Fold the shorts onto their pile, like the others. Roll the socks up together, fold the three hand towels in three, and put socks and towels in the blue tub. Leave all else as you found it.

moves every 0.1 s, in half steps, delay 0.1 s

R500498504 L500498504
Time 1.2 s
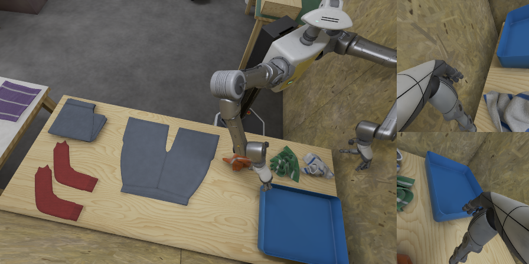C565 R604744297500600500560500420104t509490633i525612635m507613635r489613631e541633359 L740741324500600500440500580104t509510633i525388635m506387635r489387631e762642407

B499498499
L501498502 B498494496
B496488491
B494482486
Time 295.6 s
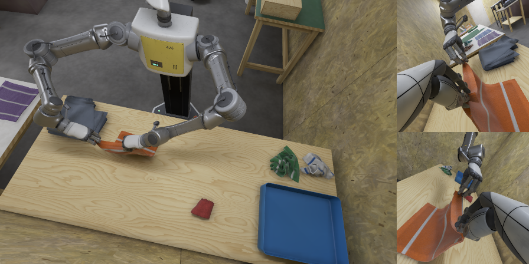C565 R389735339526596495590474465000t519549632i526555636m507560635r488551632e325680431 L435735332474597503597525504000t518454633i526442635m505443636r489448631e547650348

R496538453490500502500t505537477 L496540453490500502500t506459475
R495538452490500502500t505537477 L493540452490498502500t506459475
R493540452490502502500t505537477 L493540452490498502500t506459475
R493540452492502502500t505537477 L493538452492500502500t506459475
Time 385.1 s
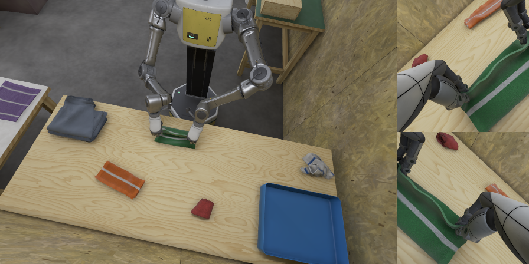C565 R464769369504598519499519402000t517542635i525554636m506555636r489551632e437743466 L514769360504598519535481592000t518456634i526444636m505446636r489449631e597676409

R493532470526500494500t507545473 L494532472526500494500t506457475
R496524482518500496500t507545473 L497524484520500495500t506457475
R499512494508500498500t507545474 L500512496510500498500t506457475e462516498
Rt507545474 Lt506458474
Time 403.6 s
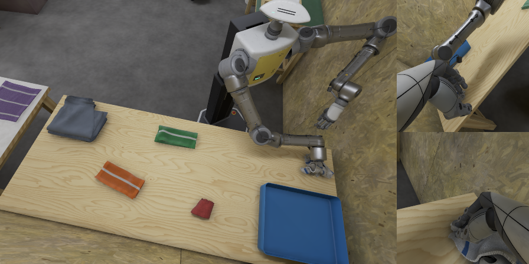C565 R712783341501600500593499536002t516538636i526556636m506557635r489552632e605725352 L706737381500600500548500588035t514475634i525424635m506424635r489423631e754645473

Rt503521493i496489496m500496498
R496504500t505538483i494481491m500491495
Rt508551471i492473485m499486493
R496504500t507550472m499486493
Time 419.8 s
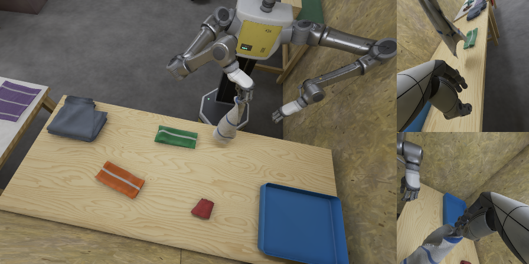C565 R567670369511597477579477443000t517543635i526555636m506556635r489551631e492690429 L644737388500600500592500540035t514475634i525424635m506424635r489423631e737645431

Rt507546473
Rt507546473
Rt507546473
Rt507546473
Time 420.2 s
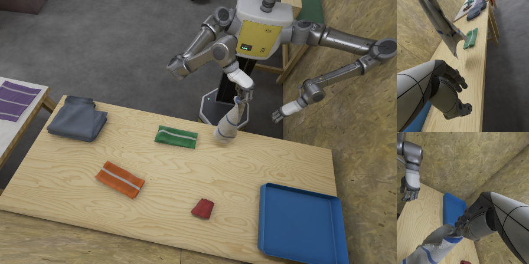C565 R567670369511597477579477443000t517543635i526555636m506556635r489551631e492690429 L644737388500600500592500540035t514475634i525424635m506424635r489423631e737645431

Rt507546473
Rt507546473
Rt507546473
Rt507546473
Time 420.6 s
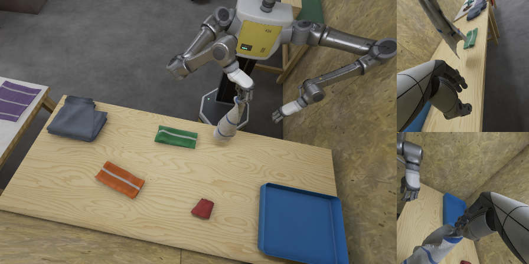C565 R567670369511597477579477443000t517543635i526555636m506556635r489551631e492690429 L644737388500600500592500540035t514475634i525424635m506424635r489423631e737645431

Rt507546473
Rt507546473
Rt507546473
Rt507546473
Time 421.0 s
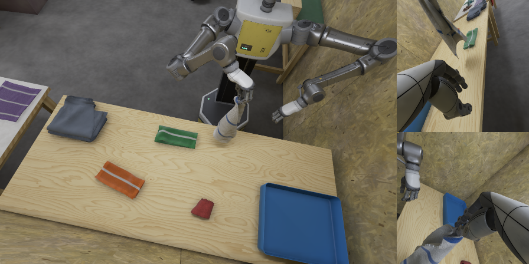C565 R567670369511597477579477443000t517543635i526555636m506556635r489551631e492690429 L644737388500600500592500540035t514475634i525424635m506424635r489423631e737645431

Rt507546473
Rt507546473
Rt507546473
Rt507546473 Lt500502500i500498500m500498500r500498500
R498498501500496500500t507546473 L497498499499496503500t499505500i500495500m500495500r500495500
R498498501500492500500t507546473 L495496494499492507500t499508500i500492500m500492500r500491500
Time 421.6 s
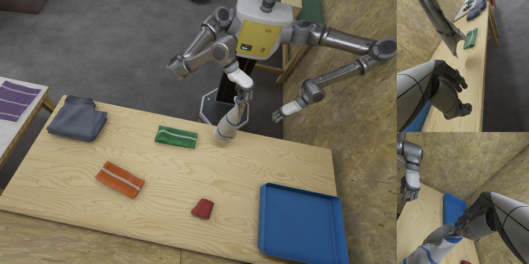C565 R567670369511597477579477443000t517543635i526555636m506556635r489551631e492690429 L644737388500600500592500540035t514475634i525424635m506423635r489423631e737645431

R497498499500486500500t507546473 L491496486500488513500t498510500i500490500m500490500r500490500
R498496496500482500500t507546473 L487494482497484517500i500492500r500492500
R497496495500480500500t507546473 L484494481498482519500
R498496496500480500500t507546473 L484494481498480519500
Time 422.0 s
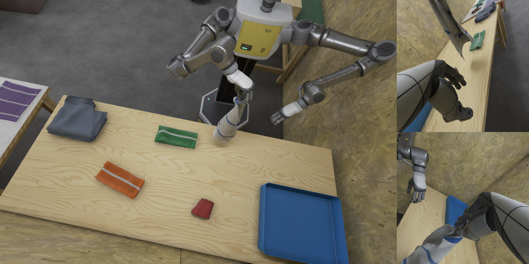C565 R566670368513597478584477451000t517543635i526555636m506556635r489551631e492690429 L642736385492600499588508548056t513485634i525413635m507413635r488412631e739650432

R496498497499480498500t507546473i491472485 L485494483499480521500
R496498497499480498500t507546473 L483494483497482521500
R496498497500480500500t507546473 L483494483496482520500
R497498495500480500500t507546473 L482494486498482519500
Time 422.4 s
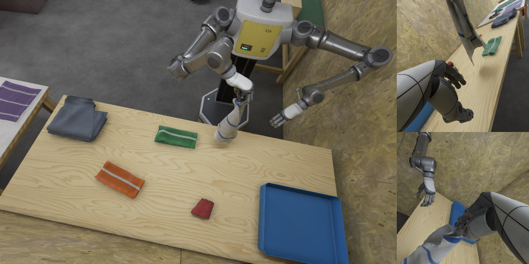C565 R566670367517597480590477464000t517543635i526555636m506556635r489551631e493689428 L638735380478597496578520559059t512487634i525411635m507412635r488411631e743660434

R497498495500480500500t507546473 L482494486498482519500
R496498497500480500500t507546473 L482496486496480520500
R496496497500480500500t507545473 L481496489496480520500
R496498497500480500500t507545473 L481494489499482521500
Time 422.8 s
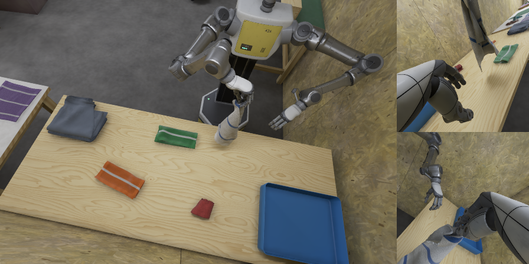C565 R566670366520597483595477478000t517543635i526555636m506556635r489551631e495688426 L634734376466594491566531569059t512487634i525411635m507412635r488411631e745673436

R496498497500480500500t507545473 L480494490499482521500
R498498496500480500500t507545473 L481494491498482519500
R498498496500480500500t507545473 L481494491500482520500
R496498497500482500500t507545473 L481494493505484520500
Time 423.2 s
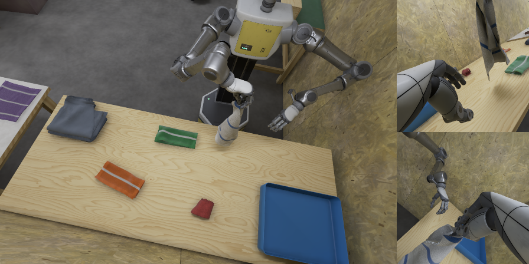C565 R566670364522597486597477493000t517543635i526555636m506556635r489551631e498686424 L630733373454588484551540576059t512487634i525411635m507412635r488411631e744688439

R496498497500482500500t507545473 L481494493509486520500
R496496497498482501500t507545473 L483494492513490518500
R498498496498484501500t507545473 L483496492516492519500
R498498496500484500500t507545473 L482496495516490519500
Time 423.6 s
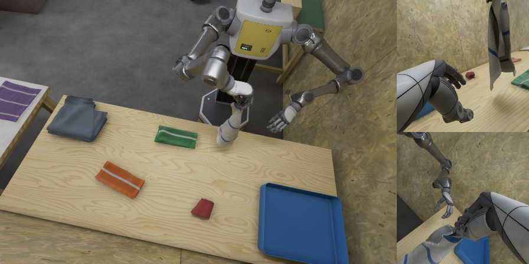C565 R566669363524597489597477506000t517544635i526555636m506556635r489551631e501683422 L626731371444581485537541584059t512487634i525411635m507412635r488411631e742697439

R497498499500484500500t507545473 L482494495516490519500
R497498499500484500500t507545473e507476492 L482494495513492518500
R497498499500484500500t507545473 L480494496514492520500e484526494
R496498497500484500500t507545473e509474491 L480494496516490519500e483526492
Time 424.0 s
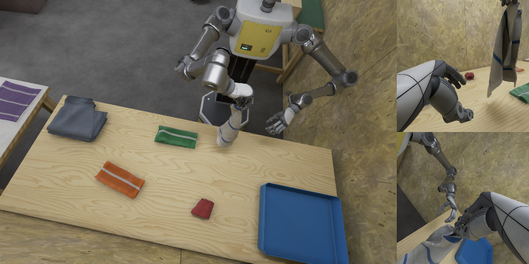C565 R565670362525597492596477518000t517544635i526555636m506556635r489551631e503680420 L622730369434574490526535590059t512487634i525411635m507412635r488411631e740704439

R499498498500484500500t507545473e509470491 L480494496516490519500
R499498498500484500500t507545473 L480496496516490519500
R497496499498484501500t507545473e514474491 L479494497516490519500
R497498499500484500500t507545473e514472491 L479494499516492519500
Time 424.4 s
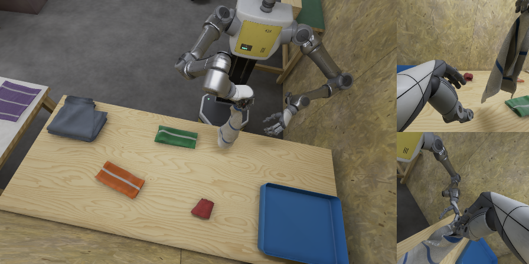C565 R565669361526597496593477529000t517544635i526555636m506556635r489551631e504675419 L618729368424565493515527595059t512487634i525411635m507412635r488411631e737710439

R497498499500482500500t507545473 L479494499516492519500
R496500497500484500500t507545473e517470490 L479496499516490519500
R498498496498484501500t507545473 L478496499516490519500
R498496496498484501500t507545473e522468490 L478494499516490519500
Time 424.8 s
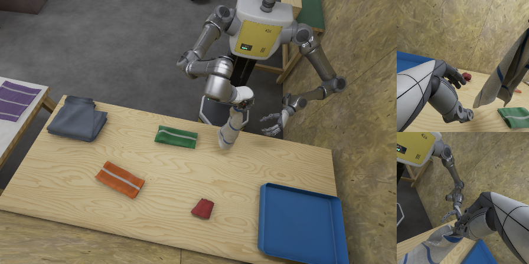C565 R565670360526597499588477540000t517544635i526555636m506556635r489551631e507670418 L613728367416554495505516599059t512487634i525411635m507412635r488411631e732717439

R499496498500484500500t507545473 L476494500515490517500
R500498500500484500500t506545473e524470491 L477494502515492517500
R498500501500486500500t506545473 L481496502512494516500
R498498501500490500500t506545473e517476494 L486496502510494511500
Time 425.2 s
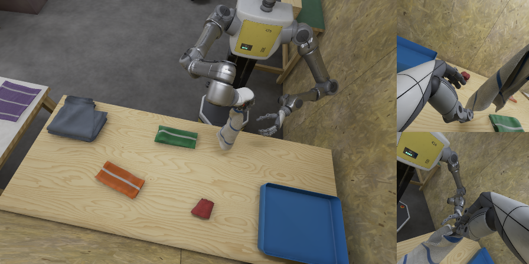C565 R565670359526597502583477551000t517544635i526555636m506556635r489551631e510664416 L608727367410543495497505600059t512487634i525411635m507412635r488411631e727725440

R499498503t506545473 L492496502505496506500
R497496504498498501500t506545473
Rt506545473
R500498504t506545473
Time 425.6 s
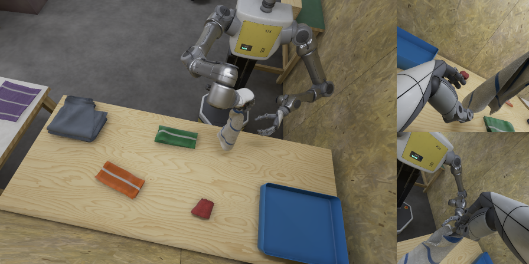C565 R565670359526597503581477555000t517544635i526555636m506556635r489551631e512661416 L606726367407537495494500600059t512487634i525411635m507412635r488411631e724729440

Rt506545473
Rt506545473
Rt506545473
Rt506545473
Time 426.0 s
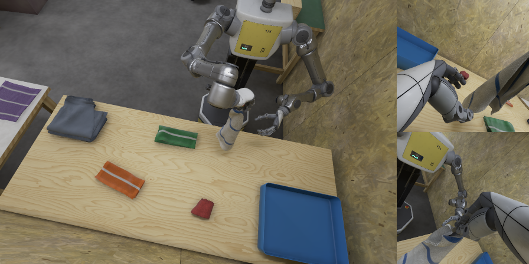C565 R565670359526597502581477555000t517544635i526555636m506556635r489551631e512661416 L606726367407537495494500600059t512487634i525411635m507412635r488411631e724729440

Rt506545473
Rt506545473
Rt506545473
Rt506545473
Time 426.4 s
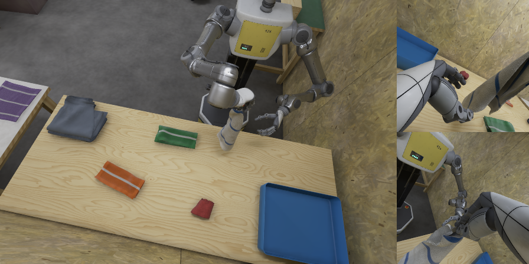C565 R565670359526597502581477555000t517544635i526555636m506556635r489551631e512661416 L606726367407537495494500600059t512487634i525411635m507412635r488411631e724729440

Rt506545473
Rt506545473
Rt506545473
Rt506545473
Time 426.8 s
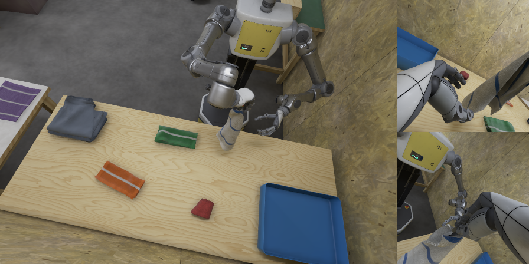C565 R565670359526597502581477555000t517544635i526555636m506556635r489551631e512661416 L606726367407537495494500600059t512487634i525411635m507412635r488411631e724729440

Rt506545473
Rt506545473
Rt506545473
Rt506545473
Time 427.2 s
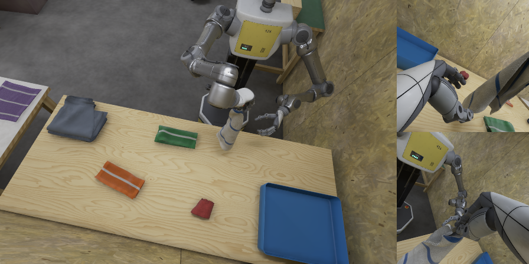C565 R565670359526597502581477555000t517544635i526555636m506556635r489551631e512661416 L606726367407537495494500600059t512487634i525411635m507412635r488411631e724729440

Rt506545473
Rt506545473 L496498506500498500500t501496500i500503500m500502500r500503500
Rt506545473 L488492512499494503500t501493500i500506500m500506500r500506500
Rt506545473 L475484523497490504500t502490500i500509500m500509500r500509500
Rt506545473 L462476531496484506500t501495500i500510500m500511500r500510500
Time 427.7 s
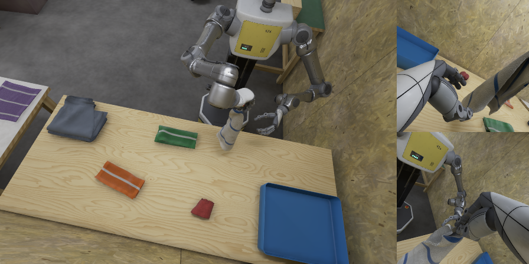C565 R565670359525597503581477555000t517544635i526555636m506556635r489551631e512661416 L605725368407536492491500600050t513482634i525415635m507415635r488415631e723731441

Rt506545473 L452472538498478510500t501497500i500505500m500505500r500505500e419572516
Rt506545473 L448470540498474510500t500497500i500504500m500504500r500504500e402574517
Rt506545473 L447472538496472511500e392572520
Rt506545473 L447476534495470513500t500495499i500504499m500503499e383568524
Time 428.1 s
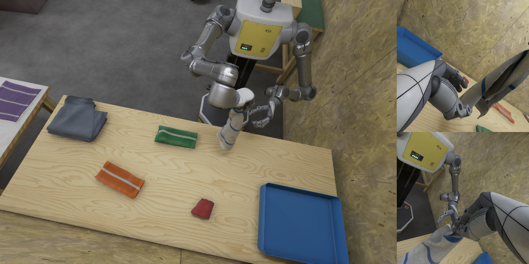C565 R565670359526597503581477555000t517544635i526555636m506556635r489551631e512661416 L595719374408530476475501597037t514477634i525423635m507423635r489422631e707745444

Rt506545473 L447478527495470513500t500501500i500501500m500501500r500500501e379560528
Rt506545473 L448484522497472512500t500497500i500502500m500501500r500501500e379548530
Rt506545473 L447490514496474511500t501488497i499506499m500503499e387534529
Rt506545473 L441494501495474509500t500499500i500499500m500499500e403516506
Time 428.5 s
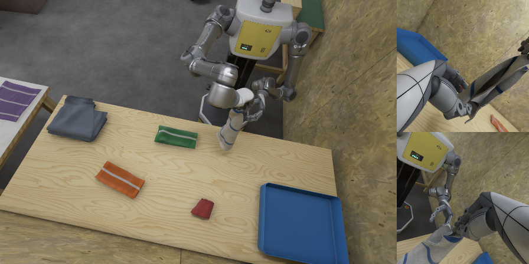C565 R565670359526597503581477555000t517544635i526555636m506556635r489551631e512661416 L584715378413521456455500589032t515474634i525426635m506425635r489424631e682758450

Rt506545473 L442494490494478510500e426496479
Rt506545473 L457496483495484509500e449492476
Rt506545473 L476498482498488505500e465494486
Rt506545473 L491498491
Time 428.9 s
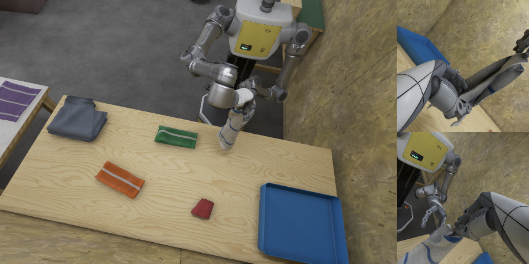C565 R564670359526597503581477555000t517544635i526555636m506556635r489551631e512661416 L574715375420515442442500581033t515473634i525424635m507424635r489424631e666759449

Rt506545473
Rt506545473
Rt506545473
Rt506545473
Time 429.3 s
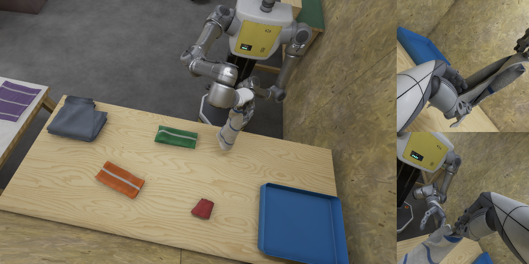C565 R564670359526597502581477555000t517544635i526555636m506556635r489551631e512661416 L573714374420514441441500580033t515474634i525424635m507424635r489424631e663759449

Rt506545473
Rt506545473 L503498501498500501500
Rt506545473
Rt506545473
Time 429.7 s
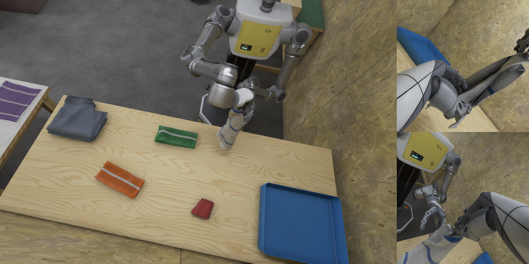C565 R564670359526597502581477555000t517544635i526555636m506556635r489551631e512661416 L573714374420514441441500580033t515474634i525424635m507424635r489424631e663759449

Rt506545473
Rt506545473
Rt506545473
Rt506545473 L499500498
Rt506545473 L493500494
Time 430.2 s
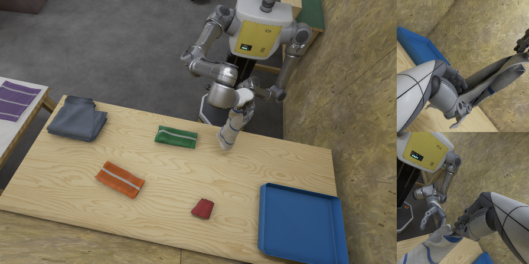C565 R564670359526597502581477555000t517544635i526555636m506556635r489551631e512661416 L573714374420514441441500580033t515474634i525424635m507424635r489424631e664759449

Rt506545473 L487500491
Rt506545473 L481502487
Rt506545473 L477502484
Rt506545473 L474502483
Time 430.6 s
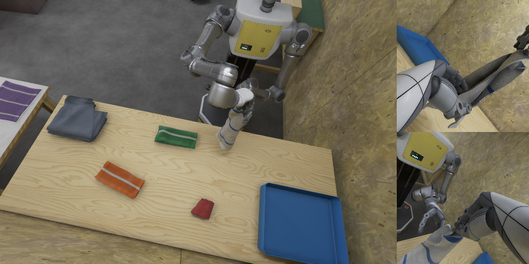C565 R564670359526597502581477555000t517544635i526555636m506556635r489551631e512661416 L570715371420514441441500580033t515474634i525424635m507424635r489424631e660758447

Rt506545473 L478500486
Rt506545473 L487500491
Rt506545473 L494500496502500499500
Rt506545473 Le501494488
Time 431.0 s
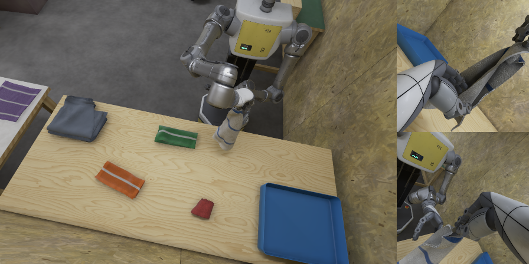C565 R564670359526597502581477555000t517544635i526555636m506556635r489551631e512661416 L566716368420514441441500580033t515474634i525424635m507424635r489424631e657757446

Rt506545473
Rt506545473 L503498501
Rt506545473
Rt506545473 Lt500499500i500501500m500501500r500501500
